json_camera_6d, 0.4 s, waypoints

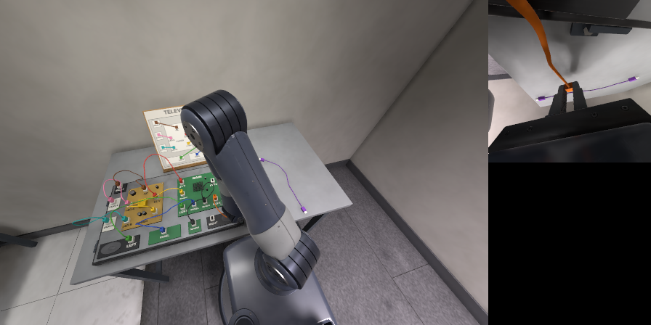R 92 181 730, 55 11 83, -63 -60 49, 15. Base. Head -15 51. Camera 722, 0 -63 -78
{"arm": {"position": [0.092, 0.181, 0.730], "rotation": [-0.553, 0.790, 0.266, -0.625, -0.604, 0.494], "gripper": 0.015}, "base": [0.000, 0.000, 0.000], "head": [-0.262, 0.889]}

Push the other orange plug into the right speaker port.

{"arm": {"position": [0.064, 0.105, 0.622], "rotation": [-0.771, 0.637, -0.008, -0.543, -0.649, 0.533], "gripper": 0.000}, "base": [0.000, 0.000, 0.000], "head": [-0.261, 0.888]}
